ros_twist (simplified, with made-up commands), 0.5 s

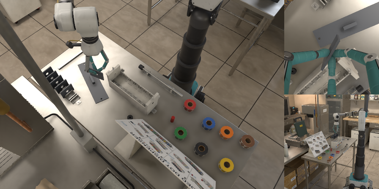R 470 -303 182, 4 -5 -100, -100 -6 -4, 2, tips 0 -10 199, 4 3 199, -5 4 198. Base. Camera 871 145 998, -43 -23 -88, -49 87 1

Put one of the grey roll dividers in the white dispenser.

twist: {linear: {x: -0.075, y: 0.064, z: -0.001}, angular: {x: -0.04, y: 0.01, z: 1.26}}
gripper: {position: 0.000}
thumb: {thumb_x: 0.000, thumb_y: 0.000, thumb_z: 0.000}
index: {index_x: 0.000, index_y: 0.000, index_z: 0.000}
middle: {middle_x: -0.001, middle_y: -0.003, middle_z: 0.000}
cmd_vel: {linear: {x: 0.000, y: 0.000}, angular: {z: 0.000}}
